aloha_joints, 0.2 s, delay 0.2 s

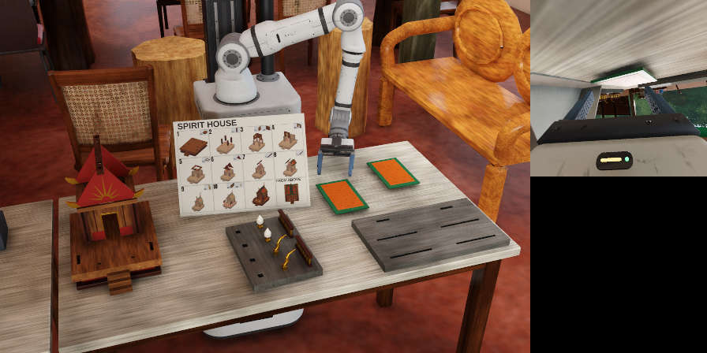R joints -71 65 122 -88 60 11, 354 270 51, 79 -36 -50, 43 90 4, 93. Torso joints 608. Base. Camera 1998 -363 1105, -83 20 -52, 24 97 -2
[-1.245, 1.129, 2.137, -1.544, 1.039, 0.194, 0.85, 0.608, 0.000, 0.000, 0.000]

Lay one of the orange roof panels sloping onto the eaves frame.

[-1.226, 1.169, 2.108, -1.569, 1.040, 0.207, 0.85, 0.608, 0.000, 0.000, 0.000]
